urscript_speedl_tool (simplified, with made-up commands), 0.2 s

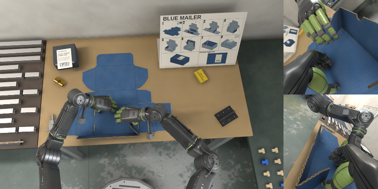R -81 1233 315, -25 97 0, -96 -25 12, 57, tips 15 11 124, 21 82 125, 4 83 125, -12 83 122, -28 85 109. L -184 1273 383, 0 100 2, -100 0 -5, 48, tips 15 -15 124, 21 -79 125, 4 -78 125, -12 -79 122, -27 -81 109. Base. Camera 1290, 0 94 35, 100 0 0

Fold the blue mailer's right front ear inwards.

right: speedl(in_tool([0.107, 0.053, 0.043, 0.00, 0.41, -0.13]), a=5)
right: rq_move(112)
right: set_thumb([0.000, 0.000, 0.000])
right: set_index([0.000, 0.000, 0.000])
right: set_middle([0.000, 0.000, 0.000])
right: set_ring([0.000, 0.000, 0.000])
right: set_little([0.000, 0.000, 0.000])
left: speedl(in_tool([0.000, 0.000, 0.000, 0.00, 0.00, 0.00]), a=5)
left: rq_move(132)
left: set_thumb([-0.007, 0.003, 0.000])
left: set_index([0.000, 0.000, 0.000])
left: set_middle([0.000, 0.000, 0.000])
left: set_ring([0.000, 0.000, 0.000])
left: set_little([0.000, 0.000, 0.000])
set_base([0.000, 0.000, 0.00])
